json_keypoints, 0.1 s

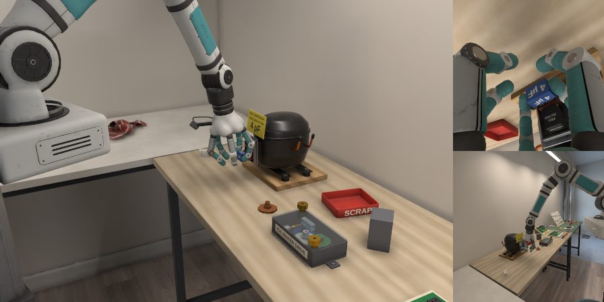R 618 9 85, 16 -6 -98, 92 -36 17, 52, tips 0 -34 144, 27 -9 143, 24 24 145, -24 24 144, -27 -9 143. Base. Camera -208 -804 550, 65 67 -36, 71 -71 -3
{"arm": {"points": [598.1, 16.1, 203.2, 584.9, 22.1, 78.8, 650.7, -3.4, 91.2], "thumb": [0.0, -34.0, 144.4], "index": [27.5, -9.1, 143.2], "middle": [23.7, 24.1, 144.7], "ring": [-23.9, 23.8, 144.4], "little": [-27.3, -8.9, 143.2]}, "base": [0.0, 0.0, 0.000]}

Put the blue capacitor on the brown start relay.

{"arm": {"points": [603.9, 13.3, 203.8, 598.4, 16.2, 80.8, 648.9, -2.8, 90.3], "thumb": [0.0, -34.2, 144.5], "index": [26.8, -9.1, 143.2], "middle": [17.2, 24.1, 143.6], "ring": [-17.1, 23.0, 143.3], "little": [-27.4, -8.9, 143.3]}, "base": [0.1, -0.1, 0.000]}
